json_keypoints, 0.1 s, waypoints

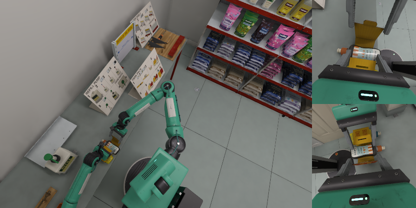R 456 -76 950, -2 64 -77, 100 2 0, 79. L 454 -2 908, 2 -61 -79, -100 -3 0, 80. Base. Camera 145 34 2143, 18 -41 -90, -80 -59 10
{"right": {"points": [458.5, -152.7, 1041.8, 406.7, -77.1, 949.9, 505.8, -74.7, 949.4]}, "left": {"points": [451.7, 71.4, 1002.2, 404.2, -3.8, 907.6, 503.7, -0.9, 907.6]}, "base": [0.0, 0.0, 0.000]}

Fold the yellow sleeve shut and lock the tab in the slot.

{"right": {"points": [458.7, -150.0, 1042.9, 408.3, -75.7, 949.8, 504.6, -73.6, 949.3]}, "left": {"points": [452.3, 72.2, 991.9, 398.5, -5.0, 898.8, 510.1, -1.6, 898.5]}, "base": [0.0, 0.5, 0.000]}
